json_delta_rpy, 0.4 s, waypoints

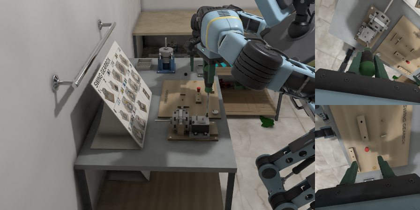R 448 -269 126, 1 0 -100, 100 -6 1, 53. L 449 37 227, -1 1 -100, 27 -96 -1, 31. Base. Camera 596 1053 721, 3 -86 -51, -100 -1 -3

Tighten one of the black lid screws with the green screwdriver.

{"right": {"position": {"x": 0.5, "y": -0.2, "z": 0.5}}, "left": {"position": {"x": -1.6, "y": -1.4, "z": -2.1}, "rotation": {"roll": -0.5, "pitch": 0.3, "yaw": -54.1}, "grip": 0.00}, "base": {"forward": -0.2, "left": 0.0, "turn_left": 0.0}}
